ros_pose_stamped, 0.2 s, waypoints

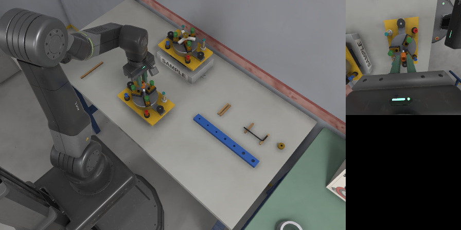R 415 83 175, 0 0 -100, -100 0 0, 15. Base. Camera 34 -464 1068, 35 35 -87, 69 -72 -1
pose: {position: {x: 0.4151, y: 0.0834, z: 0.1749}, orientation: {x: -0.709, y: 0.706, z: 0.001, w: 0.002}}
gripper: {position: 0.0155}
base: {forward: 0.0000, left: 0.0000, turn_left: 0.000}

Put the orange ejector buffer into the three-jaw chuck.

pose: {position: {x: 0.4163, y: 0.0821, z: 0.1651}, orientation: {x: -0.713, y: 0.701, z: 0.001, w: -0.001}}
gripper: {position: 0.0000}
base: {forward: -0.0001, left: 0.0000, turn_left: 0.000}
